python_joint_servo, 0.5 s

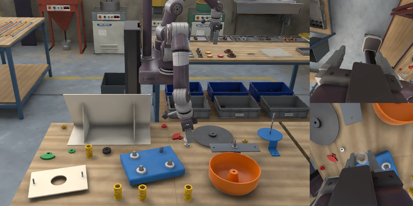R joints 89 43 19 91 24 35 -108, 119 -590 133, 23 9 -97, -2 -99 -10, 38. L joints 18 19 -3 115 0 50 -18, 399 300 333, 0 0 -100, 0 -100 0, 94. Torso joints 839. Base. Camera -109 -1802 914, 5 89 -45, 100 -5 2
right.servo_j([1.554, 0.747, 0.330, 1.582, 0.416, 0.613, -1.880])
right.gripper.move(0.038)
left.servo_j([0.321, 0.334, -0.056, 1.998, 0.000, 0.867, -0.321])
left.gripper.move(0.094)
torso.move(0.839)
base.move(0.000, 0.000, 0.000)

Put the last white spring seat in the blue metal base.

right.servo_j([1.893, 0.845, 0.263, 1.563, 0.501, 0.789, -2.534])
right.gripper.move(0.028)
left.servo_j([0.321, 0.326, -0.039, 1.988, -0.001, 0.868, -0.320])
